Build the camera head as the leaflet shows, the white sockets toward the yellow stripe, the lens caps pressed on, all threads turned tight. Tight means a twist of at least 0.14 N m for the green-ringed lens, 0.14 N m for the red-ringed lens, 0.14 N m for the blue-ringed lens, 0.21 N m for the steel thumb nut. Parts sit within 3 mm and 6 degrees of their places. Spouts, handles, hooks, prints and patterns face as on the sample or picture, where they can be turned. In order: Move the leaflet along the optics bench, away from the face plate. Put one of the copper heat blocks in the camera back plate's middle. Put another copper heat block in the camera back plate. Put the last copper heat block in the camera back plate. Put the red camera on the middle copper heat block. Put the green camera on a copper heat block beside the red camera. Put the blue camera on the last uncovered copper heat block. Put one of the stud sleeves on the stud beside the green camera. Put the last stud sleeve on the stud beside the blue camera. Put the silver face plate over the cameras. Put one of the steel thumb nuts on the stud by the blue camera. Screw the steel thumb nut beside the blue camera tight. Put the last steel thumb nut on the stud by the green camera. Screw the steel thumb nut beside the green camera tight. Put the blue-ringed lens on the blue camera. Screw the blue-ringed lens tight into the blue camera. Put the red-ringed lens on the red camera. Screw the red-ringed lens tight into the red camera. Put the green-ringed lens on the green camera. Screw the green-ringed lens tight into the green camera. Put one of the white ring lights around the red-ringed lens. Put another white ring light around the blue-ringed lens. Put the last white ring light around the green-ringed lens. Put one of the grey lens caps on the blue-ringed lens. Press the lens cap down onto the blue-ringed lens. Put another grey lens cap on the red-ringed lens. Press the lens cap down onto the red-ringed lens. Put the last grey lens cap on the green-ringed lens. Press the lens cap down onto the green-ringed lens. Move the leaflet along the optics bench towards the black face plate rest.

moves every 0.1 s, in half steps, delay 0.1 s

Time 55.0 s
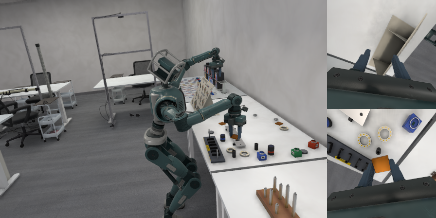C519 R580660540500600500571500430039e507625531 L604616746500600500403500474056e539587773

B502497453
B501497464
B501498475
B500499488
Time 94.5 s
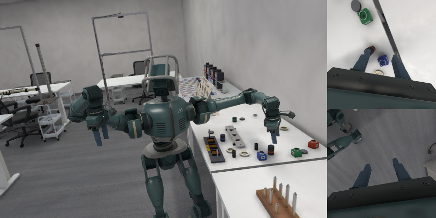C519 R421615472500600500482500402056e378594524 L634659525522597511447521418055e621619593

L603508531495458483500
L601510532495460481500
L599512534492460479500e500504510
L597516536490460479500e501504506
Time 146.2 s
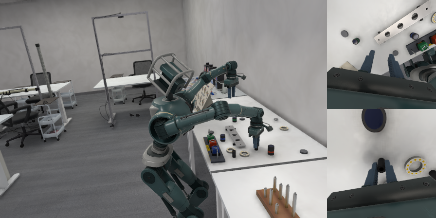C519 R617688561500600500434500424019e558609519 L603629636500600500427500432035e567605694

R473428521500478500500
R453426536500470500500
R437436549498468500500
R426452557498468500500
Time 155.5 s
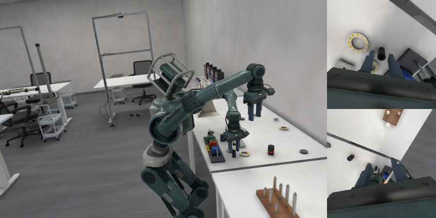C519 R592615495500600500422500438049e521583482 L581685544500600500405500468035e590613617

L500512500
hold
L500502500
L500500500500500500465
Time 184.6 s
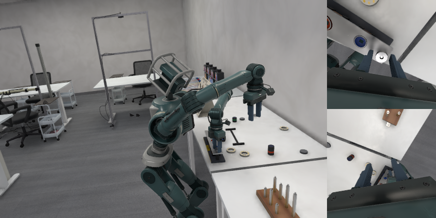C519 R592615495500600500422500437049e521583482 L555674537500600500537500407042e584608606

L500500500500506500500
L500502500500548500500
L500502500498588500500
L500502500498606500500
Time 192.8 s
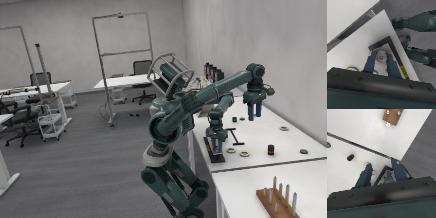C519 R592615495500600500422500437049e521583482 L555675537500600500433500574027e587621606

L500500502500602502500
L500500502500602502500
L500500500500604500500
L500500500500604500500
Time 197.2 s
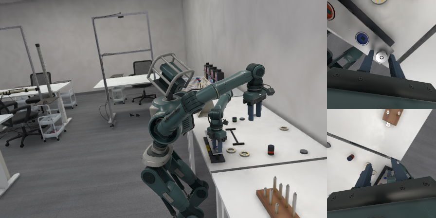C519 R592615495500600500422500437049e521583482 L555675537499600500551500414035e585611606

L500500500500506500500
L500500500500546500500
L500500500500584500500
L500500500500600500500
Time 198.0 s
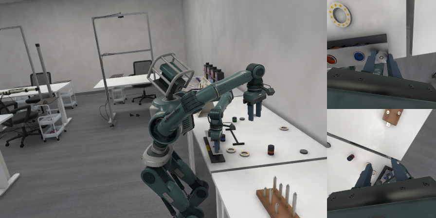C519 R592615495500600500422500437049e521583482 L555675537500600500455500411028e586615606

L500500500498602500500
L500500500498604502500
L500500500500604502500
L500500500500602500500
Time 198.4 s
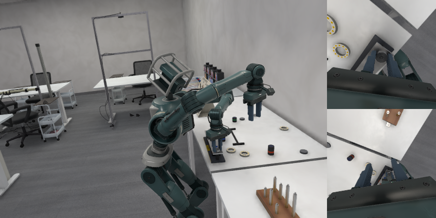C519 R592615495500600500422500437049e521583482 L555675537500600500405500469028e587618606

L500500500498602500500
L500500500500602502500
L500500500500602500500
L500500500500602500500
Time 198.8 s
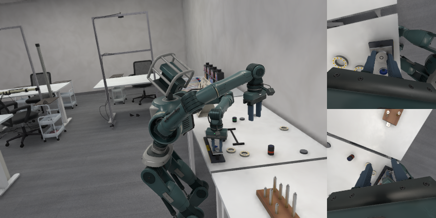C519 R592615495500600500422500437049e521583482 L555675537500600500411500545028e587621606

L500500500500604500500
L500500500498604500500
L500500500498602502500
L500500500500602500500
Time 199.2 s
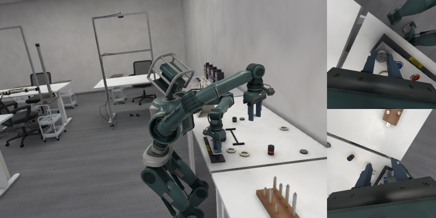C519 R592615495500600500422500437049e521583482 L555675537499600500478500598028e587624606

L500500500500602500500
L500500500500602500500
L500500500500604500500
L500500500498604500500
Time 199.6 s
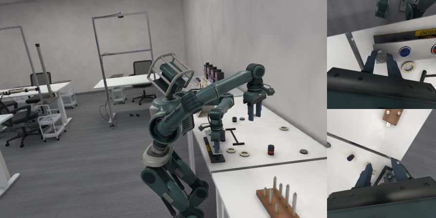C519 R592615495500600500422500437049e521583482 L555675537500600500545500589028e587625605

L500500500498602502500
L500500500500602502500
L500500500500602500500
L500500500500602500500
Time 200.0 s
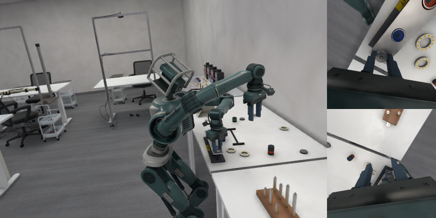C519 R592615495500600500422500437049e521583482 L555675537500600500597500522028e588626605

L500500500500596500500
L500500500500560500500
hold
L500500500500504500500
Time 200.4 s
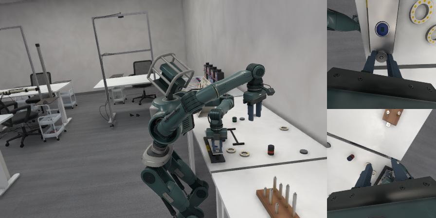C519 R592615495500600500422500437049e521583482 L555675537500600500597500477028e587627605

hold
hold
L500500500500454500510
L500500500500408500500
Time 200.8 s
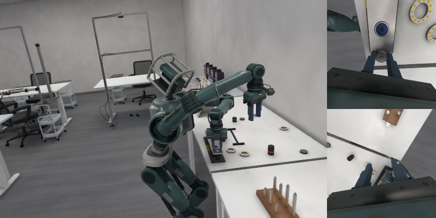C519 R592615495500600500422500437049e521583482 L555675537500600500598500481028e587627605

L500500500500392500500
L500500500500392500500
L500500500500392500500
L500500500500390500500
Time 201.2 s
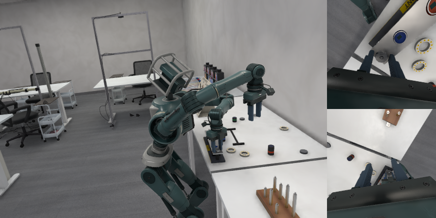C519 R592615495500600500422500437049e521583482 L555675537500600500575501566038e588625605

L500500500500390500500
L500500500502392500500
L500500500502392500500
L500500500500392500500
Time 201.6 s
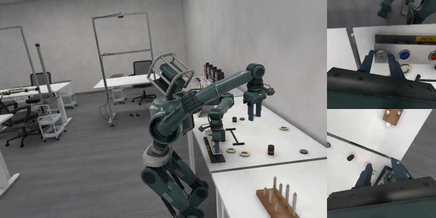C519 R592615495500600500422500437049e521583482 L555675537500600500512500599038e587624605

L500500500500392500500
L500500502500392500500
L500500500500392500500
L500500500500392500500
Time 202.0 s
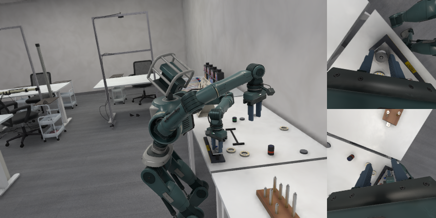C519 R592615495500600500422500437049e521583482 L555675537499600500427500569038e587622606

L500500500502392500500
L500500500502392500500
L500500500500392500500
L500500500500390500500
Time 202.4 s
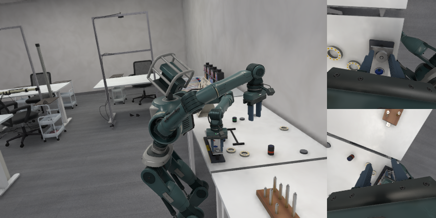C519 R592615495500600500422500437049e521583482 L555675537499600500400499493038e587620606

L500500500502390500500
L500500500502392500500
L500500500500392498500
L500498500500392498500
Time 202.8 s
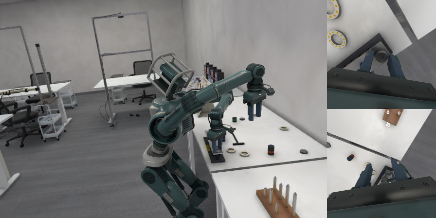C519 R592615495500600500422500437049e521583482 L555675537500600500438500422038e586617606

L500500500500392500500
L500500500500392500500
L500500500502392500500
L500500500502398502500
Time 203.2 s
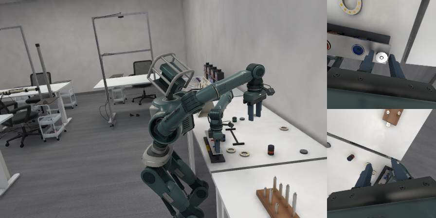C519 R592615495500600500422500437049e521583482 L555675537500600500516500401038e586613606

L500500500500426500500
L500500500500458500484
L500500500500482500500
L500500500500506500500
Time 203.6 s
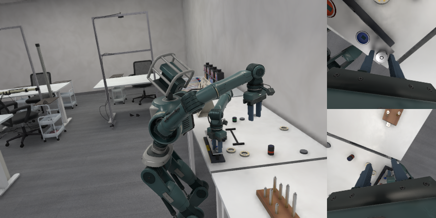C519 R592615495500600500422500437049e521583482 L555675537500600500552500414028e585611606

L500500500500546500500
L500500500500584500500
L500500500500600500500
L500500500498602500500
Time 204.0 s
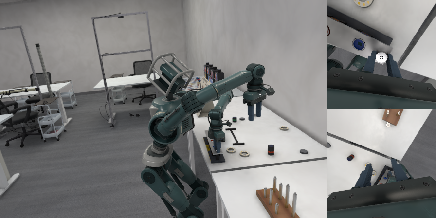C519 R592615495500600500422500437049e521583482 L555675537500600500511500401027e585613606

L500500500498602500500
L500500500498602500500
L500500500498602500500
L500500500498602502500
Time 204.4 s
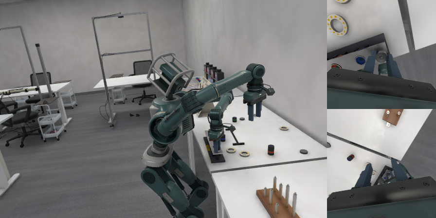C519 R592615495500600500422500437049e521583482 L555675537500600500430500428027e586617606

L500500500498602502500
L500500500498602500500
L500500500498602500500
L500500500498602502500
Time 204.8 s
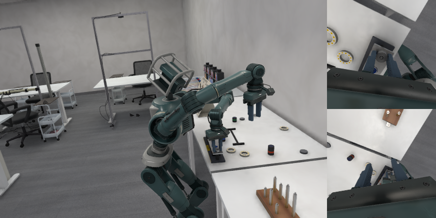C519 R592615495500600500422500437049e521583482 L555675537500600500401500488027e587619606

L500500500500602502500
L500500500500602502500
L500500500500602502500
L500500500500602502500
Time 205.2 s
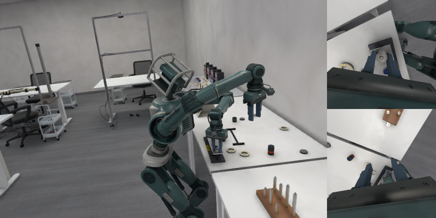C519 R592615495500600500422500437049e521583482 L555675537500600500421500562027e587622606

L500500500500604502500
L500500500500604502500
L500500500500602502500
L500500500500602502500
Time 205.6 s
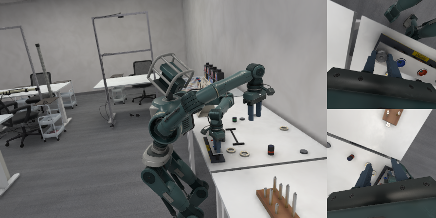C519 R592615495500600500422500437049e521583482 L555675537500600500488500599027e587624605

L500500500500602502500
L500500500500602502500
L500500500498602500500
L500500500498602500500
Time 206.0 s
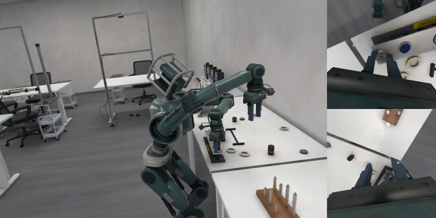C519 R592615495500600500422500437049e521583482 L555675537500600500561500579027e587625605

L500500500500602500500
L500500500500602502500
L500500500500602502500
L500500500498596502500
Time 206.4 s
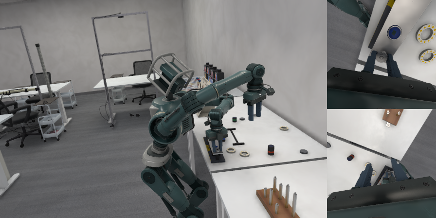C519 R592615495500600500422500437049e521583482 L555675537500600500599500513027e587626605

L500500500498560502500
hold
L500500500500502500500
hold
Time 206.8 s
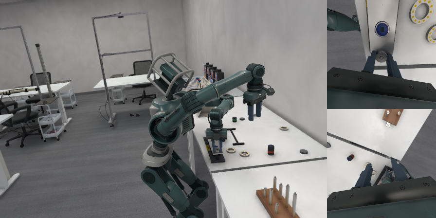C519 R592615495500600500422500437049e521583482 L555675537500600500597500477027e588627605

L500500500500494500511
L500500500500458500500
L500500500500420500500
L500500500500402500500
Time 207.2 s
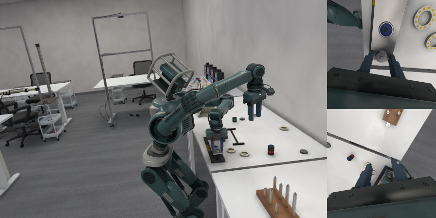C519 R592615495500600500422500437049e521583482 L556675537500600500600500499038e588627605

L500500500500400500500
L500500500500400500500
L500500500500400500500
L500500500500400500500
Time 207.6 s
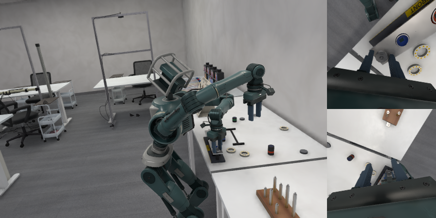C519 R592615495500600500422500437049e521583482 L555675537500600499573500569038e588626605

L500500500500400500500
L500500500500400500500
L500500500502400500500
L500500500502400502500
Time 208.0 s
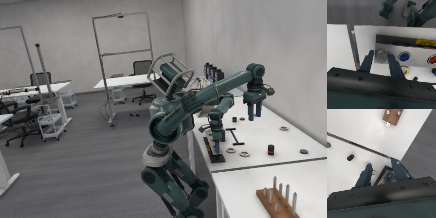C519 R592615495500600500422500437049e521583482 L556675537500600500495500600038e587624605

L500500500500400500500
L500500502500398500500
L500500500500400500500
L500500500500400500500
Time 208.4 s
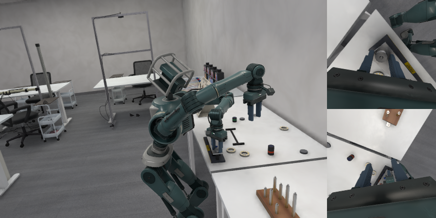C519 R592615495500600500422500437049e521583482 L556675537499600500427500568038e587622606

L500500500500400500500
L500500500502400500500
L500500500502400500500
L500500500500400500500
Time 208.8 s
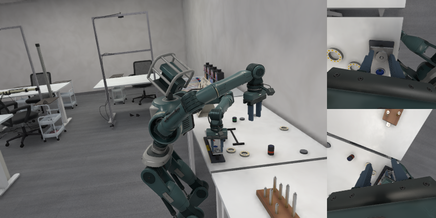C519 R592615495500600500422500437049e521583482 L555676537499600500400499499038e587620606

L500498500500400498500
L500498500502400500500
L498500500500400500500
L500500500500400500500
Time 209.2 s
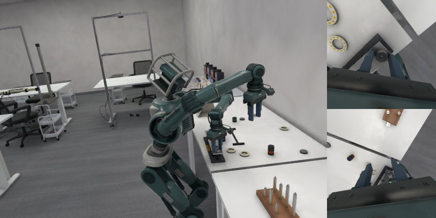C519 R592615495500600500422500437049e521583482 L555675537499600500422499437038e587618606

L500500500500404500500
L500500500502430500500
L500500500502460500484
L500500500500484500500
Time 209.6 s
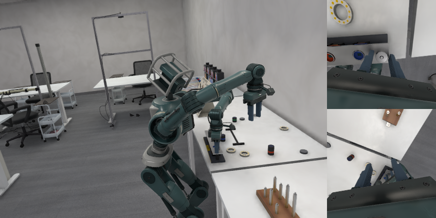C519 R592615495500600500422500437049e521583482 L555675537500600500472500404038e586616606

L500500500500506500500
L500500500500544500500
L500500500500580500500
L500500500498596500500
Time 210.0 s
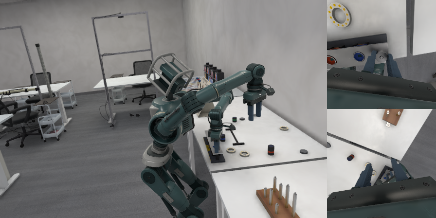C519 R592615495500600500422500437049e521583482 L555675537500600500447500415027e586617606

L500500500498598500500
L500500500500598500500
L500500500500598500500
L500500500498598500500
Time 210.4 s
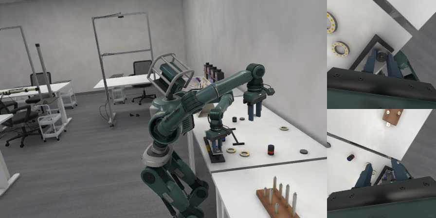C519 R592615495500600500422500437049e521583482 L555675537500600500406500465027e587619606

L500500500498600500500
L500500500500600500500
L500500500500598502500
L500500500500598502500
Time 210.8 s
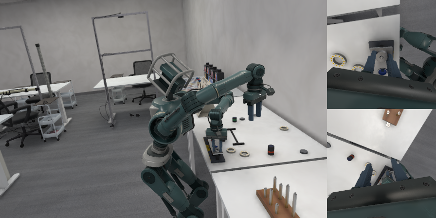C519 R592615495500600500422500437049e521583482 L556675537500600500408500539027e587621606

L500500500500598502500
L500500500500598502500
L498500500500598502500
L498500500500598502500
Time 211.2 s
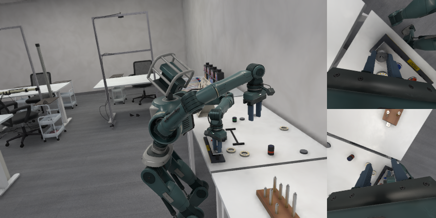C519 R592615495500600500422500437049e521583482 L556675537500600500468500595027e587624606

L498500500500600502500
L498500500500600502500
L498500500500594502500
L498500500500578502500
